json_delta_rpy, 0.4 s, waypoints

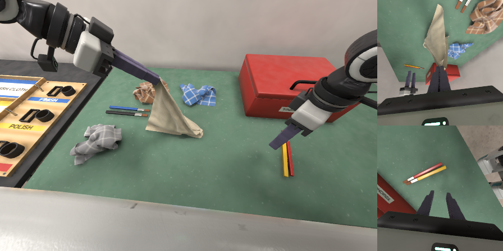R 370 -251 913, 1 0 -100, -70 72 0, 40. L 452 136 1048, 34 -62 -71, 88 48 0, 2. Base. Head 6 54. Camera 142 7 1271, 58 6 -81, 10 -99 0

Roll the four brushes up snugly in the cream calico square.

{"left": {"position": {"x": -18.6, "y": 15.6, "z": -12.0}, "rotation": {"roll": 1.4, "pitch": 0.9, "yaw": -1.9}, "grip": 0.00}, "base": {"forward": 0.0, "left": -0.1, "turn_left": 0.0}}
